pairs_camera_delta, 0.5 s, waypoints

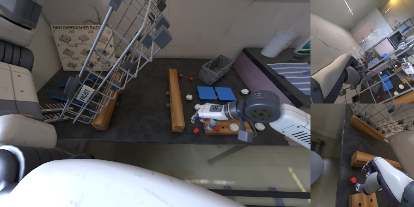R 202 96 480, 0 62 79, -85 -41 32, 24, tips 15 20 124, 15 74 126, 6 44 74, -10 40 66, -21 39 59. L -46 -320 295, 61 50 61, -79 36 50, 0, tips 15 -43 123, 23 -48 125, 6 -45 122, -10 -43 56, -22 -42 51. Base. Camera 512, 0 -62 -79

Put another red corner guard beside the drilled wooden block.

R: position x=+2 y=+7 z=+7 rotation rx=+0.2 ry=+0.0 rz=+0.1 grip=+1 thumb thumb_x=+0 thumb_y=+0 thumb_z=+0 index index_x=+0 index_y=+0 index_z=+0 middle middle_x=+0 middle_y=+0 middle_z=+0 ring ring_x=+0 ring_y=+0 ring_z=+0 little little_x=+0 little_y=+0 little_z=-1 | L: position x=+0 y=+0 z=-5 rotation rx=+0.1 ry=-0.2 rz=+0.3 thumb thumb_x=+4 thumb_y=-34 thumb_z=-19 index index_x=-5 index_y=+19 index_z=-10 middle middle_x=-2 middle_y=+11 middle_z=-8 ring ring_x=+1 ring_y=+1 ring_z=+1 little little_x=+1 little_y=+1 little_z=+0 | base forward=+0 left=+0 turn_left=+0.0
